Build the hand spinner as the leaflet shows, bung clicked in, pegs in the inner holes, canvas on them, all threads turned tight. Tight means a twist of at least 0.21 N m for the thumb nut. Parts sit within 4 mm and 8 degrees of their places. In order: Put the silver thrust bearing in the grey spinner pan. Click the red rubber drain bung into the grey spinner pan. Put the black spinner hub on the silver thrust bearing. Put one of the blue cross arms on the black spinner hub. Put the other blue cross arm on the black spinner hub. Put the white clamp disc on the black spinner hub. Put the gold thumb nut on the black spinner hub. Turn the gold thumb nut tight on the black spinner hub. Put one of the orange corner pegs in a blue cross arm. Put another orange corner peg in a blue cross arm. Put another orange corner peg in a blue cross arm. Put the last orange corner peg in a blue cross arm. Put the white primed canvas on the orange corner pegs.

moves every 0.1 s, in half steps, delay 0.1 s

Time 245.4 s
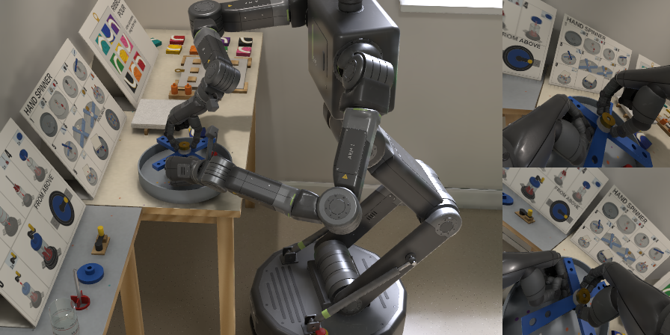C535 R459765653500600500400500494030t515523624i524568626m506567625r490541558l478541553e472711733 L458774645501550587600500499000t521456580i519461620m506457574r490459566l478461560e553756570

R500496506500378500500i500503500m500502500r500500501l501499501
R500496504498392500500i500502500m500502500r500499504l501498503e507474567 Lm500500501
R500496502498404500500r500499504l500500503
R500496502498412500500r500499504l500500503
R500498502498420500500i500499500r500500504 Lm500499500
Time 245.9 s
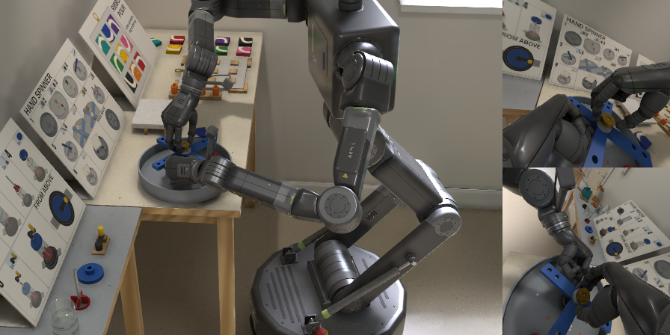C535 R459765654500600501455501411035t515522624i524572626m506571626r490540562l478540556e473704753 L458774645501550586600500499000t521456580i519461620m506457575r490459566l478461560e553756570

R498496502498422500500r500500502l500500502
R498496500498420498500r500500502
R500496500498414498500l500500501e501570468
R502498500498408500500e504592446
R502500502500398500500t500505500i500494500m500495500l501499501e506580420
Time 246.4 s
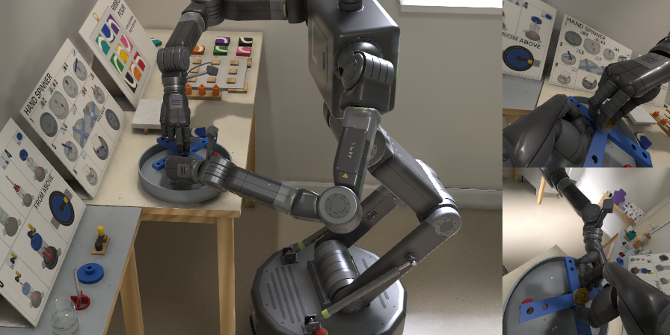C535 R458765653500600501515501401034t515522624i524571626m506572626r490540565l478540558e473711751 L458774645501550586600500499000t521456580i519461620m506456574r490459566l478461560e553756570

R502498502500384500500
R502498500500398500500t500505500m500495500
R502496500500440500500t500501500i499497499m500499499
R500496504502504502500t501506498i499495498m500498498r500500499l500500499
R500498506502568502500t501513497i499492498m500495498r500500497l500500497 Li500501500
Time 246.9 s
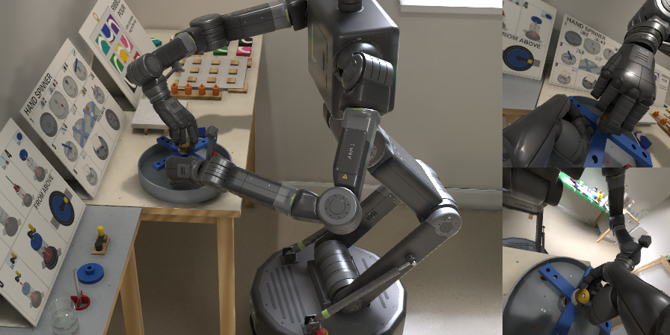C535 R458765653501600500581500442025t515526624i524566626m506566625r490540566l479539559e474720732 L458774645501550587600500499000t521456580i519461620m506456574r490459566l478461560e553756570

R501498508500606502500t501515496i499491498m500494498e500508600 Lm500501500
R502498506498612500500t502514496r500500497l501500498e504496601
R504498504498608500500t503513496i498489497m500494498r500500497l501501498
R502498502498602500500t504512497l501501498 Li500499500
R504498502500596502500t504511497i498490497r500500497l500500498e505496535
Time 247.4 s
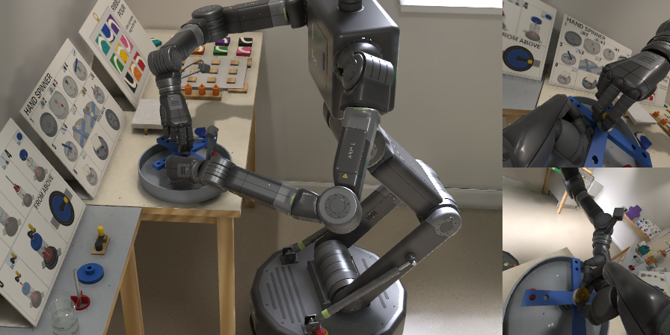C535 R458765653500600501512501401021t513529624i524565626m506564624r490540561l479540555e474719752 L458774645501550586600500499000t521456580i519462620m506457574r490459566l478461560e553756570

R504498502500594502500m500495499l500500498 Li500499501
R504498502500596502500t503510498i499492498m500496499r500501497l500500498 Li500499501
R504498502500600502500t504509498m500497499l500501498
R504498502500608502500t504508498i499493498
R504498502500618500500t504507499i498494499m500498500r499501499l500501499 Li500498501
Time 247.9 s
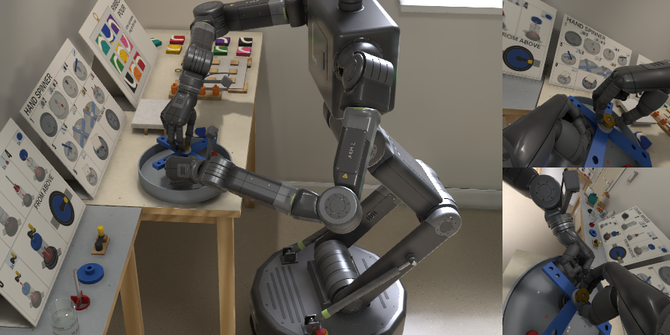C535 R459765654500600501435501424021t514528624i525565626m506564624r491541557l479541552e475722750 L458774645501550586600500499000t521456580i519462620m506457574r490459566l478461560e553756570

R504498500500628500500 Li499497501
R504498498500634502500t503506499i499495499m500499500r500502499e502512380 Li499496501
R504498500502612502500t501504499i500497499r500501500e503490394 Li499496502
R504498500504562502500t500501500i500499500m500500499r500499500
Rt500499500i500501500m500501500
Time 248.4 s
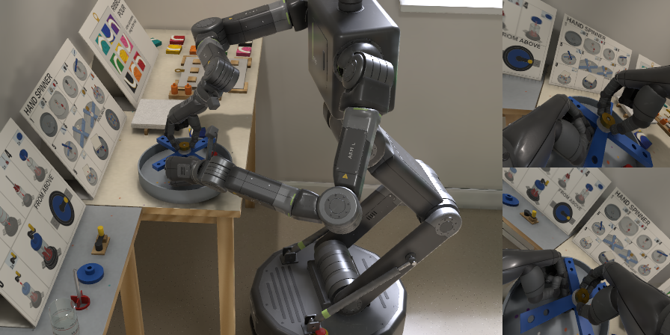C535 R459765653500600499400501507022t514528624i524565626m506564625r490542557l478542551e475724731 L458774645501550586600500499000t521456580i519461620m506457574r490459566l478461560e553756570

Rt501498500i500502500m500501500
R502498502500500500500t501498500i500502500m500502500
R502498502t501497500i500502500m500502500
Rt500497500i500505500m500505500r500500503l500499501 Li499496501
Ri499504499r500499504l501497503 Li499496502
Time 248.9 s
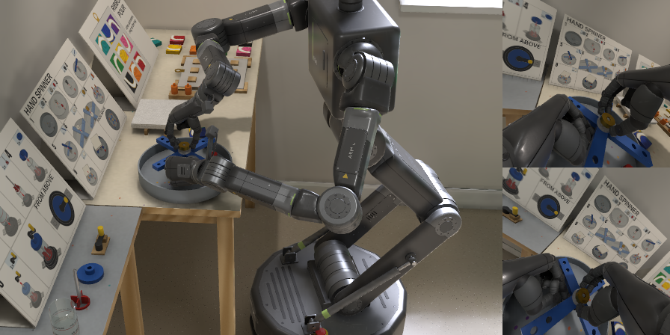C535 R459765653500600500401500516029t515524624i525569626m506567625r490541557l478542551e475723728 L458774645501550586600500499000t521456580i519461621m506457574r490459566l478461560e553756570

Ri499502499l500498505 Li499496502
Rr500500505
Rl500500502 Li499495502
Rr500501503l501500502
Rr500500502
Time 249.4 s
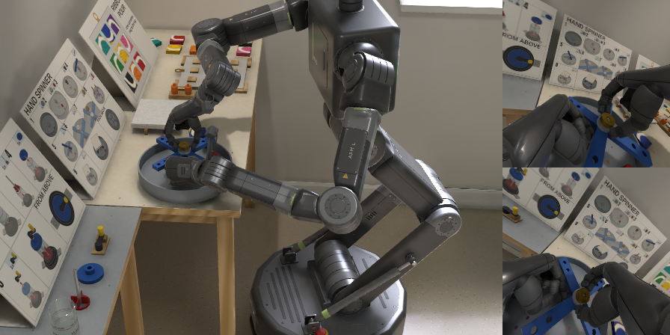C535 R459765653500600500401500516034t514523624i524572625m506571625r490540564l478539557e475723728 L458774645501550586600500499000t521456580i519460621m506457574r490459566l478461560e553756570

Rr500500502l500500502 Li499494502
Rl500500502
R502498502500496500500
R502498502500462500500
R502498502500420500500e488480571
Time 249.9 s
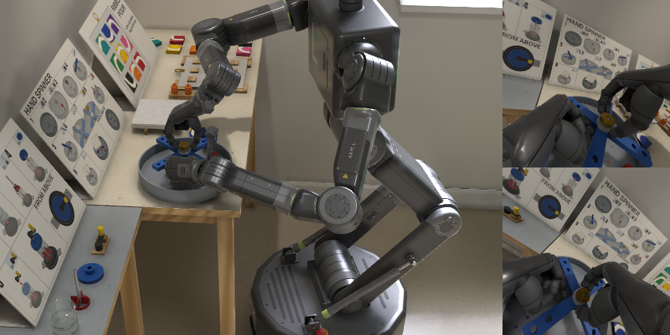C535 R459765653500600500400500508034t514523624i524572625m506571625r490540566l479539559e475723730 L458774645501550587600500499000t521456580i519459621m506457574r490459566l478461560e553756570

R500498506500394500500 Li499496502
R500498506498386500500
R500498504498384500500e503480591 Li499497502
R500496502498386500500 Li499498501
R500496502498394500500e502468550 Li499498501
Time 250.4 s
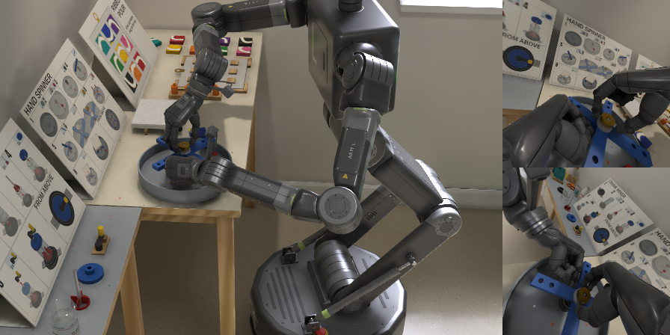C535 R459765654500600502434501425034t514523624i524572625m506571625r490540566l479539559e474717751 L458774645501550586600500499000t521456580i519460621m506457574r490459566l478461560e553756570

R500496502496404500500
R498496502496410500500 Li500499501
R500496502498414500500
R500498502498412500500
R500498500498408500500
